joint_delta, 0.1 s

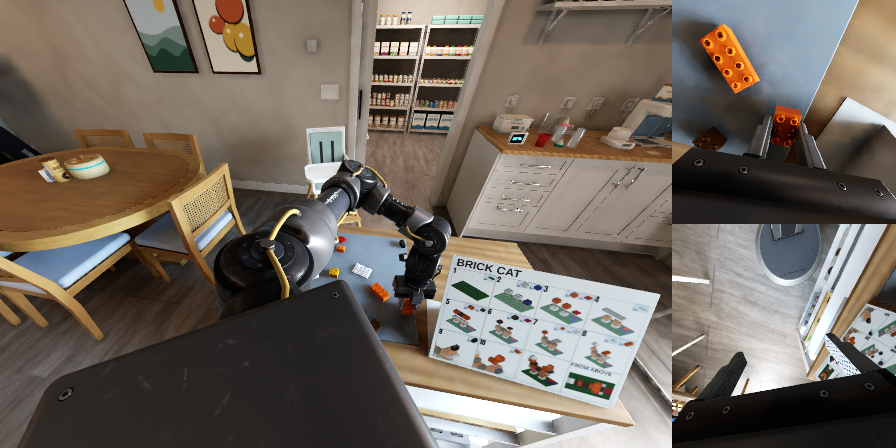R joints 126 22 -93 132 -74 32 -156, 365 -130 369, 0 0 -100, 0 100 0, 110. L joints 78 51 -102 108 -71 -14 29, 444 352 43, 0 0 -100, 90 -43 0, 31. Torso joints 803. Base. Head 67 39. Camera 84 79 690, 30 72 -63, 92 -39 0

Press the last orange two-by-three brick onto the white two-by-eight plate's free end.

R500499501500500500502500 L520560511549476512538469 B500500500
